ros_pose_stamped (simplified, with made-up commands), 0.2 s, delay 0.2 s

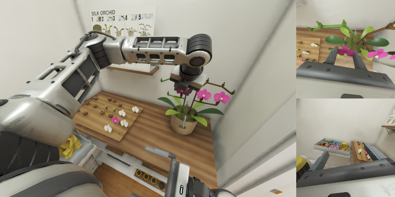R 201 125 179, -24 97 2, 89 21 42, 110. L 515 133 300, 51 18 -84, 6 -98 -18, 46. Base. Head 33 35. Camera 113 49 522, 68 45 -57, 55 -83 0
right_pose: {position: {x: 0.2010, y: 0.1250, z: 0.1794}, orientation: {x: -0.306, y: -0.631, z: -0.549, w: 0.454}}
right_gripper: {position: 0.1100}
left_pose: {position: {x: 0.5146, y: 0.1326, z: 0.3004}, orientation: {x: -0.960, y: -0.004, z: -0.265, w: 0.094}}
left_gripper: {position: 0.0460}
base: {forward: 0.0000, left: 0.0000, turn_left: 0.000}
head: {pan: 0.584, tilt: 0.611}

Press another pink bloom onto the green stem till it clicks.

right_pose: {position: {x: 0.2011, y: 0.1251, z: 0.1794}, orientation: {x: -0.306, y: -0.631, z: -0.549, w: 0.455}}
left_pose: {position: {x: 0.5135, y: 0.1320, z: 0.2861}, orientation: {x: -0.959, y: -0.003, z: -0.266, w: 0.099}}
left_gripper: {position: 0.0360}
base: {forward: -0.0001, left: 0.0000, turn_left: 0.000}
